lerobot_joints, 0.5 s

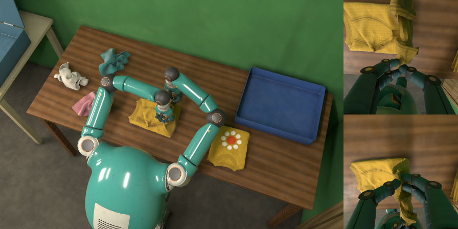R joints 139 53 -72 90 -70 103 -17, 510 -62 177, 0 0 -100, -4 -100 0, 1, tips 0 -8 142, 12 10 145, -12 9 145. L joints 145 36 -69 100 -64 98 10, 376 -65 175, 1 0 -100, 0 -100 0, 0, tips 0 5 142, 12 -9 145, -12 -4 144. Torso joints 288. Base. Camera -336 -416 1775, 42 18 -89, 34 -94 -3
{"right_j1.pos": 139.2, "right_j2.pos": 52.6, "right_j3.pos": -72.2, "right_j4.pos": 89.6, "right_j5.pos": -69.6, "right_j6.pos": 103.4, "right_j7.pos": -16.6, "right_grip.pos": 1, "right_thumb_x.pos": 0.0, "right_thumb_y.pos": -8.2, "right_thumb_z.pos": 142.4, "right_index_x.pos": 11.5, "right_index_y.pos": 9.7, "right_index_z.pos": 145.1, "right_middle_x.pos": -11.5, "right_middle_y.pos": 9.4, "right_middle_z.pos": 144.9, "left_j1.pos": 145.3, "left_j2.pos": 36.1, "left_j3.pos": -68.7, "left_j4.pos": 99.8, "left_j5.pos": -64.5, "left_j6.pos": 98.3, "left_j7.pos": 9.7, "left_grip.pos": 0, "left_thumb_x.pos": 0.0, "left_thumb_y.pos": 5.3, "left_thumb_z.pos": 142.1, "left_index_x.pos": 11.5, "left_index_y.pos": -9.1, "left_index_z.pos": 145.4, "left_middle_x.pos": -11.5, "left_middle_y.pos": -4.4, "left_middle_z.pos": 144.2, "t1.pos": 287.6, "forward.pos": 0.0, "left.pos": 0.0, "turn_left.pos": 0.0}

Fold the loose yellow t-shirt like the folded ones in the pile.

{"right_j1.pos": 138.9, "right_j2.pos": 39.0, "right_j3.pos": -74.1, "right_j4.pos": 81.5, "right_j5.pos": -72.9, "right_j6.pos": 99.5, "right_j7.pos": -12.8, "right_grip.pos": 0, "right_thumb_x.pos": 0.0, "right_thumb_y.pos": 8.3, "right_thumb_z.pos": 133.7, "right_index_x.pos": 11.5, "right_index_y.pos": -4.7, "right_index_z.pos": 138.7, "right_middle_x.pos": -11.5, "right_middle_y.pos": -5.5, "right_middle_z.pos": 137.9, "left_j1.pos": 138.8, "left_j2.pos": 50.7, "left_j3.pos": -67.9, "left_j4.pos": 115.1, "left_j5.pos": -65.0, "left_j6.pos": 96.9, "left_j7.pos": 8.4, "left_grip.pos": 0, "left_thumb_x.pos": 0.0, "left_thumb_y.pos": -10.7, "left_thumb_z.pos": 133.1, "left_index_x.pos": 11.5, "left_index_y.pos": 6.3, "left_index_z.pos": 138.0, "left_middle_x.pos": -11.5, "left_middle_y.pos": 8.0, "left_middle_z.pos": 138.1, "t1.pos": 288.7, "forward.pos": 0.1, "left.pos": 0.1, "turn_left.pos": 0.0}
